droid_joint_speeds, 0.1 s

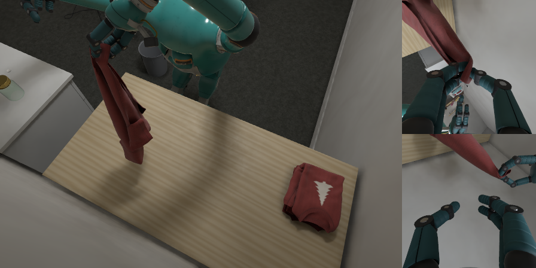R joints 148 66 -46 74 101 -84 -35, 558 -111 584, 62 64 -46, -28 72 63, 34, tips 0 -26 145, 12 25 147, -12 25 147. L joints 165 56 -79 51 -63 85 31, 594 82 567, 54 -53 -65, 77 0 64, 0, tips 0 6 143, 12 -7 145, -12 -6 145. Torso joints 337. Base. Camera 847 457 950, -40 -19 -90, -44 90 1

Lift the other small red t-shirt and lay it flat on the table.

[-0.17, 0.08, 0.17, 0.06, 0.15, 0.06, -0.66, 0.73, 0.000, 0.000, 0.000, 0.000, 0.000, 0.000, 0.000, 0.000, 0.000, 0.00, 0.04, 0.06, 0.12, -0.14, 0.01, 0.07, 1.00, 0.000, 0.000, 0.000, 0.000, 0.000, 0.000, 0.000, 0.000, 0.000, 0.000, 0.000, 0.000, 0.00]
